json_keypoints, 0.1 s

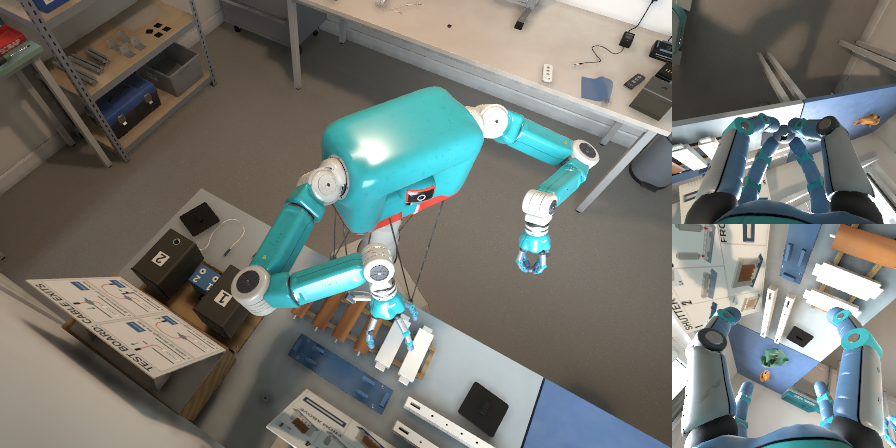R 435 -269 342, 48 4 -87, -9 100 -1, 117, tips 0 -65 124, 65 0 124, 0 65 124, -65 0 124. L 434 226 233, 48 -8 -87, 19 98 1, 19, tips 0 16 122, 16 0 122, 0 -17 122, -17 0 122. Base. Camera 642 -549 1337, -46 25 -85, 45 89 2
{"right": {"points": [376.4, -273.3, 446.7, 440.7, -337.1, 342.4, 428.4, -200.9, 341.2], "thumb": [0.0, -65.2, 123.6], "index": [65.0, 0.0, 123.8], "middle": [0.0, 65.0, 123.8], "ring": [-65.0, 0.0, 123.8]}, "left": {"points": [376.2, 236.2, 337.4, 437.5, 245.7, 232.7, 430.1, 207.0, 232.3], "thumb": [0.0, 15.6, 121.8], "index": [15.7, 0.0, 122.0], "middle": [0.0, -17.2, 122.3], "ring": [-17.4, 0.0, 121.9]}, "base": [0.0, 0.0, 0.000]}

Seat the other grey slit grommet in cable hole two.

{"right": {"points": [363.7, -302.1, 420.3, 416.4, -368.9, 316.3, 423.3, -247.8, 312.7], "thumb": [0.0, -57.0, 122.6], "index": [54.8, 0.0, 122.7], "middle": [0.0, 54.8, 122.7], "ring": [-54.8, 0.0, 122.7]}, "left": {"points": [373.3, 238.3, 338.3, 433.4, 240.4, 233.7, 428.7, 216.3, 233.4], "thumb": [0.0, 11.2, 119.7], "index": [10.9, 0.5, 120.0], "middle": [-1.0, -9.2, 118.2], "ring": [-9.7, 1.0, 118.3]}, "base": [-0.5, -0.2, 0.004]}
